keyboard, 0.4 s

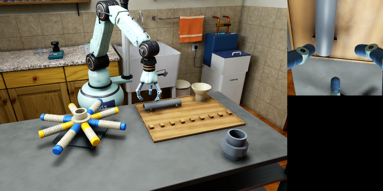R 20 489 983, 0 100 1, -14 1 -99, 72, tips 0 -45 146, 38 22 146, -38 22 146. Base. Camera 594, -1 44 90, 100 2 0

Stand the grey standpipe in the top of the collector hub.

> d64 f15 w35 k1 q21
